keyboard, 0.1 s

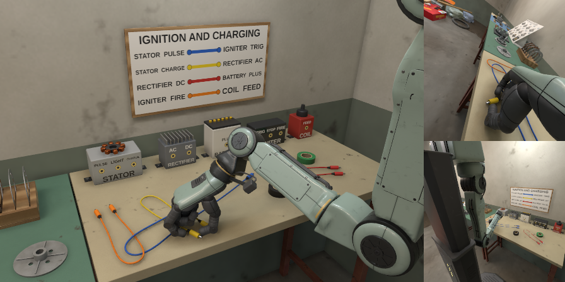R -41 565 672, -2 100 -6, -99 -3 -14, 15, tips 22 32 129, 23 80 130, 8 52 90, -13 48 80. Base. Camera 562, 0 42 91, 100 -1 0

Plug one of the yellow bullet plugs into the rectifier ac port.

> x5 thumb 0 3 0 index 1 -2 0
